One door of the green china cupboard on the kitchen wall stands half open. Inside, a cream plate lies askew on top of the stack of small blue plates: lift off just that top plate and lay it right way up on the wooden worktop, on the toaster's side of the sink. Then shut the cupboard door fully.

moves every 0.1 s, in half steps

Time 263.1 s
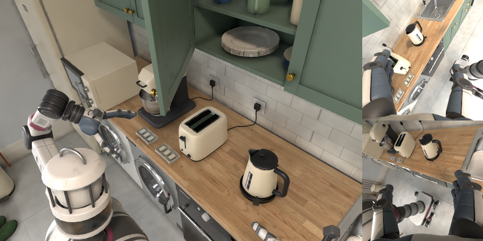C542 R548657317499566575588537469126t500425645i523574647m500574647r477574647e535676219 L437655412577564503470540414126t500576645i523426647m500426647r477426647e343674437

hold
E495508
E484525
E475540
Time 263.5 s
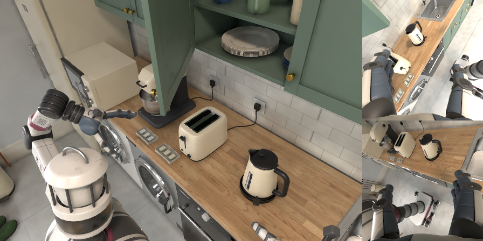C542 R548657317499566575588537469126t500425645i523574647m500574647r477574647e535676219 L437655412577564503470540414126t500576645i523426647m500426647r477426647e343674437

E476538
hold
hold
hold
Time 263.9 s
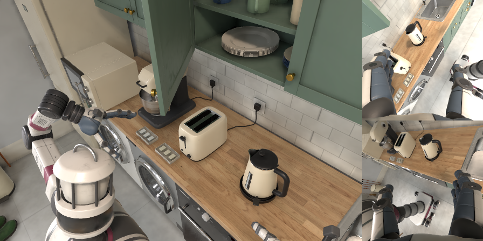C542 R548657317499566575588537469126t500425645i523574647m500574647r477574647e535676219 L437655412577564503470540414126t500576645i523426647m500426647r477426647e343674437

hold
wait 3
R500496500 L500496500
R500482500e496478497 L500482500e496480497
R500466500e494460494 L500466500e493464495
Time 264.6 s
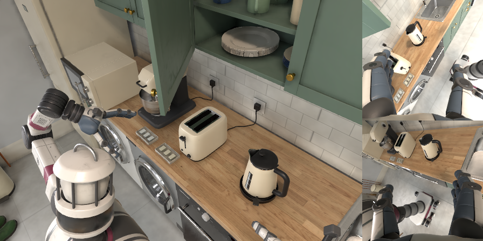C542 R548656317499566575588537469126t500425645i523574647m500574647r477574647e535674219 L437653412577564503470540414126t500576645i523426647m500426647r477426647e343672437

R499458498e494452494 L499460498e493456495
R500466500e495460496 L500466500e495462496
R501478502e496472497 L501476502e496476497
hold
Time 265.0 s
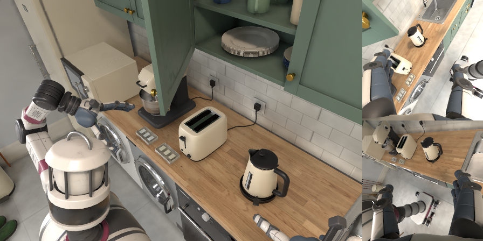C542 R548649317499566575588537469126t500425645i523574647m500574647r477574647e534665218 L437646412577564503470540414126t500576645i523426647m500426647r477426647e342664436

hold
hold
hold
hold
Lt500485506i500508504m500508504r500508504
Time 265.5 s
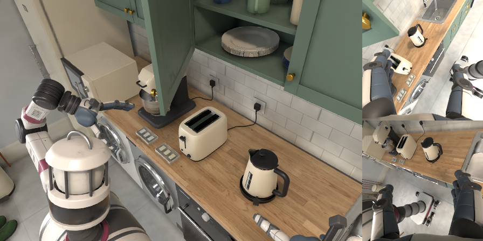C542 R548648317499566575588537469126t500425645i523574647m500574647r477574647e534665218 L437645412577564503470540414126t500575645i523426647m500426647r477426647e342664436

Lt500452511i500526509m500526509r500526509
Lt500420504i500549510m500549510r500549510
Lt500401482i500556505m500556505r500556505
Li500541501m500541501r500541501
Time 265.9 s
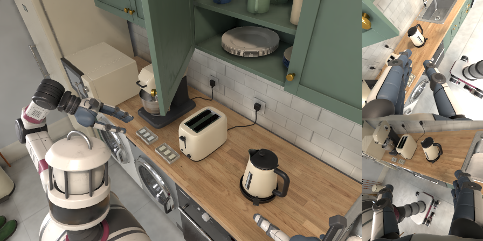C542 R548648317499566575588537469126t500425645i523574647m500574647r477574647e534665218 L437645412577564503470540414026t500511654i523467657m500467657r477467657e342664436

hold
hold
Lt500482488i500505499m500515499r500505499
Lt500494496m500501500r500492500
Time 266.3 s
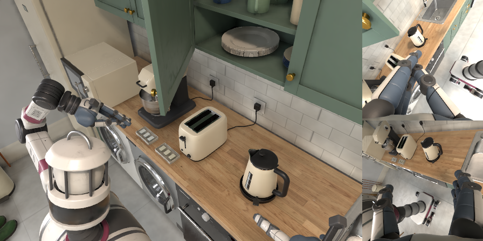C542 R548648317499566575588537469126t500425645i523574647m500574647r477574647e534665218 L437645412577564503470540414000t500481644i523489656m500470658r477489656e342664436

Lt500513505m500492499r500492500
Lt500514505m500492500
Lt500517506r500486501
Lt500520506m500492499r500484501
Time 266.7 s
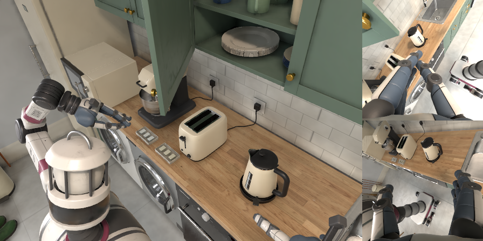C542 R548648317499566575588537469126t500425645i523574647m500574647r477574647e534665218 L437645412577564503470540414015t500496650i523491655m500463658r477477656e342664436

Lt500522506m500492499r500484501
Lt500523505m500492499r500485500
Lt500523503m500492498r500486499
Lt500521502m500492498r500488499
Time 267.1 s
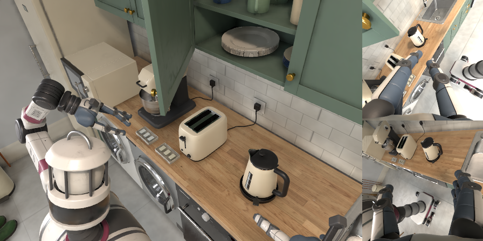C542 R548648317499566575588537469126t500425645i523574647m500574647r477574647e534665218 L437645412577564503470540414048t500521655i523491655m500455656r477459656e342664436

Lt500521500m500493498r500488498
Lt500522499m500490497r500488498
Lt500521498m500489497r500489497
Lt500523496m500488497r500489497
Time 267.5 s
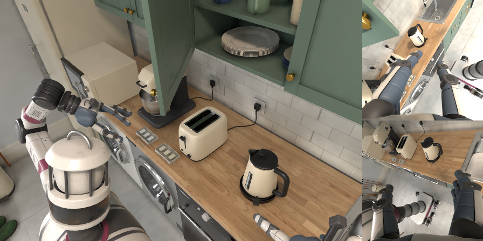C542 R548648317499566575588537469126t500425645i523574647m500574647r477574647e534665218 L437645412577564503470540414079t500542655i523491655m500446654r477447654e342664436

L501500497t500523495m500486496r500489497
L510500493504508500500t500522494m500487495r500487496
L519498485508516498500t500522492m500488495r500488495
L529498478510524497500t500519492m500488495r500489495
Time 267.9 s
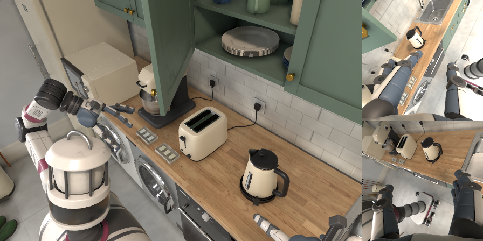C542 R548648317499566575588537469126t500425645i523574647m500574647r477574647e534665218 L440645410578563499464544418123t500570648i523491655m500429648r477432649e342663436

L535498472512532496500t500514493m500490496r500488495e519486510
L539498470513534495500r500487494
L539500470514534492500t500504498m500497498
L537498467513534491500t500501499r500495497
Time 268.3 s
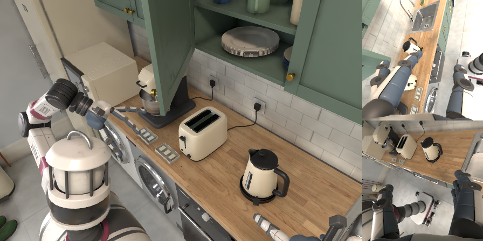C542 R548648317499566575588537469126t500425645i523574647m500574647r477574647e534665218 L448645403578561486447553434126t500580643i523491655m500421645r477418644e346659438

L536498465513536491500
L537498467512534489500t500499500
R500500500 L537500467511534487500
L536500465510534485500
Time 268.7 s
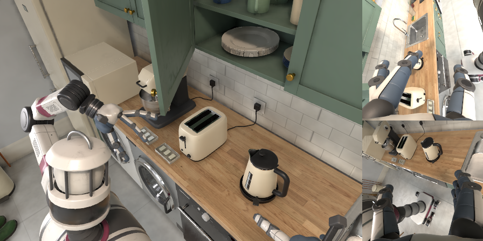C542 R548648317499566575588537469126t500425645i523574647m500574647r477574647e534665218 L456644395577557471437563455126t500579643i523491655m500421644r477418643e350655440

L536498465510532485500
L536496465509532484500
L536496465508532482500
L536496465505530479500
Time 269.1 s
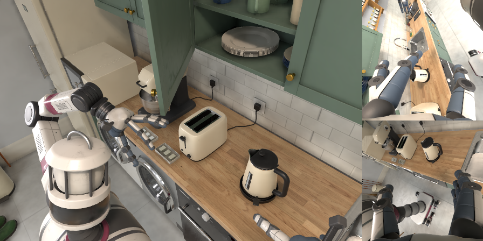C542 R548648317499566575588537469126t500425645i523574647m500574647r477574647e534665218 L464643387575550457437574475126t500579643i523491655m500421644r477418643e355652442

L534494466506530477500
L534494466506528477500
L534494466505526475500
L535492468504526473500
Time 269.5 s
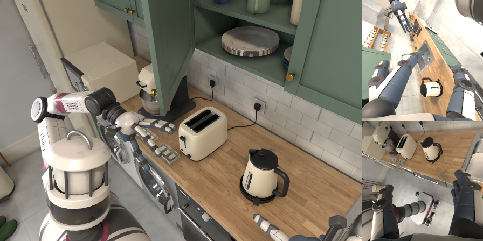C542 R548648317499566575588537469126t500425645i523574647m500574647r477574647e534665218 L471642379573538443448585490126t500579643i523491655m500421644r477418643e362650444

L533492469503524471500
L534490470502522470500
L533490473501520468500
L535490477498516467500
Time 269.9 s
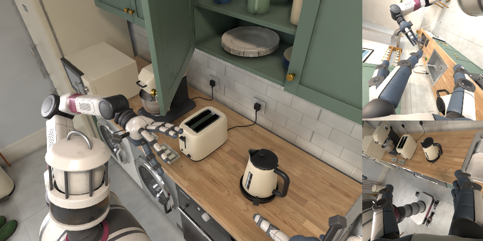C542 R548648317499566575588537469126t500425645i523574647m500574647r477574647e534665218 L479639373570523432468595499126t500579643i523491655m500421644r477418643e370651447

L535488477497514465500
L535486481496510463500
L535488486495506462500
L536488490495502462500
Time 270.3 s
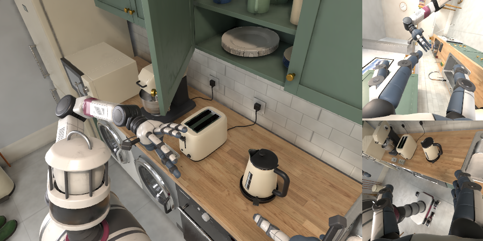C542 R548648317499566575588537469126t500425645i523574647m500574647r477574647e534665218 L486636369568502427494600497126t500579643i523491655m500421644r477418643e381656452

L538488495494500463500
L539490502495494464500
L540494506493490465500
L540496511494484467500
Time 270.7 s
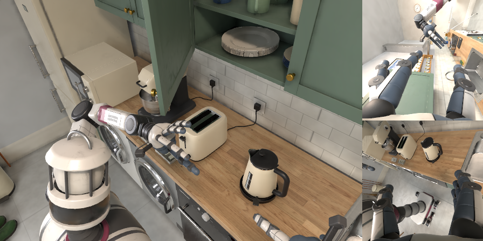C542 R548648317499566575588537469126t500425645i523574647m500574647r477574647e534665218 L495634369570481431521598494126t500579643i523491655m500421644r477418643e392667454

L542500519495480469500
L542506523494476472500
L543510529493472474500e523514501
L543516534496470480500e516496500
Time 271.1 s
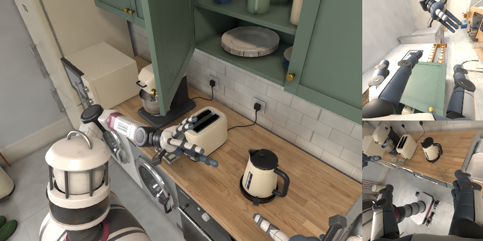C542 R548648317499566575588537469126t500425645i523574647m500574647r477574647e534665218 L504635375576463446541591496126t500579643i523491655m500421644r477418643e399673455

L542522536497466486500e519484497
L541532539499464489500e519484497
L539538543499462494500e518492499
L535544545501462497500e518496499
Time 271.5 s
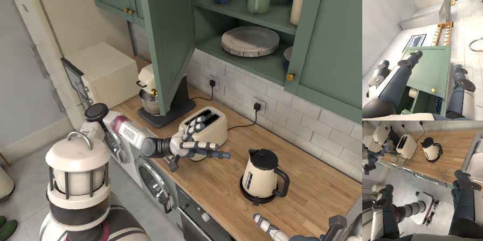C542 R548648317499566575588537469126t500425645i523574647m500574647r477574647e534665218 L513641384584457467548588507126t500579643i523491655m500421644r477418643e403671454

L534550543502462504500
L533558544504462507500
L529560541506464511500
L522556533505470513500
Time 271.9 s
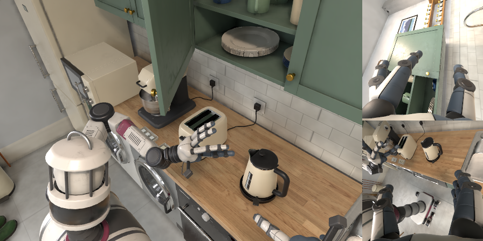C542 R548648317499566575588537469126t500425645i523574647m500574647r477574647e534665218 L520654394592462489539589522126t500579643i523491655m500421644r477418643e407670454

L516546525504478512500
L508526514502488508500
L503508505
hold
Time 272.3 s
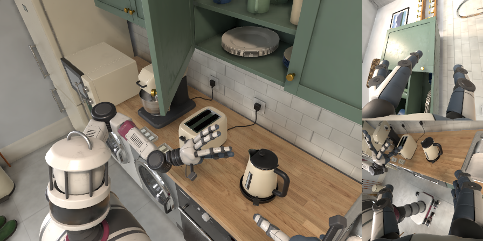C542 R548648317499566575588537469126t500425645i523574647m500574647r477574647e534665218 L522659397594467496533591526126t500579643i523491655m500421644r477418643e409670453

L500500500
Le500510500
Le500540500
Re503504501 Le499568503
